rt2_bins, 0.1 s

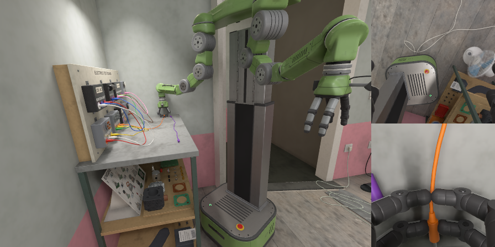R 144 -661 848, 0 0 -100, 84 -54 0, 0, tips 18 -9 131, 18 6 131, -18 11 130, -18 -12 130. L 240 478 1019, 0 -1 -100, 99 -14 0, 126, tips 18 74 147, 18 -74 147, -18 -74 147, -18 74 147. Base. Camera 876 598 1199, -58 -76 -28, -78 62 -7

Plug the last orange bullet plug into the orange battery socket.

0 128 128 128 128 128 128 255 128 131 125 128 124 123 128 123 124 128 132 124 128 128 128 128 128 128 0 128 128 128 128 128 128 128 128 128 128 128 128 128 128 128
